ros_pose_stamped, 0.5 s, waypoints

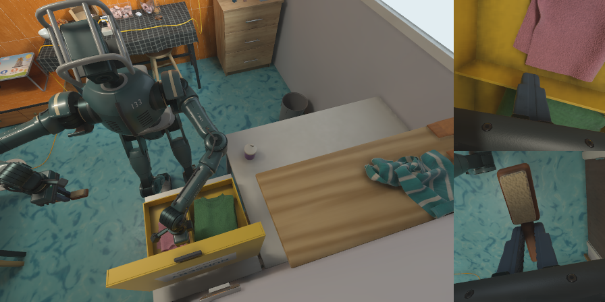R 353 -283 980, 0 0 -100, 100 -1 0, 15. L 591 115 842, 12 0 -99, -99 -2 -12, 0. Base. Camera 759 266 1730, -49 11 -86, 27 96 -3
right_pose: {position: {x: 0.3534, y: -0.2827, z: 0.9798}, orientation: {x: 0.711, y: 0.703, z: 0.001, w: 0.001}}
right_gripper: {position: 0.0147}
left_pose: {position: {x: 0.5913, y: 0.1146, z: 0.8415}, orientation: {x: -0.711, y: 0.700, z: -0.044, w: 0.044}}
left_gripper: {position: 0.0000}
base: {forward: 0.0000, left: 0.0000, turn_left: 0.000}

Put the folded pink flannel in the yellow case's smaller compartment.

right_pose: {position: {x: 0.3534, y: -0.2827, z: 0.9798}, orientation: {x: 0.711, y: 0.703, z: 0.001, w: 0.000}}
right_gripper: {position: 0.0000}
left_pose: {position: {x: 0.5964, y: 0.1183, z: 0.7845}, orientation: {x: -0.711, y: 0.700, z: -0.040, w: 0.042}}
base: {forward: -0.0001, left: 0.0000, turn_left: 0.000}
